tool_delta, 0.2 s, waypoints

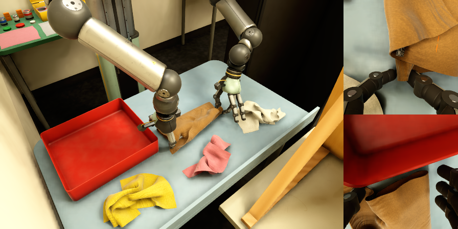R -39 679 585, -6 95 29, -47 -29 84, 95, tips 0 -57 145, 23 55 147, 0 55 147, -23 55 147. L 200 687 719, -20 94 -28, -60 11 79, 11, tips 0 15 144, 23 -95 135, 0 -13 146, -23 -95 135. Base. Camera 714, -1 70 71, 100 2 0

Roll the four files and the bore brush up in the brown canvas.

R503502503498500501503t500499500i500500500m500500500r500500500 L498500498500500500509t500505501i500492494m500494501r500492494 B500500500
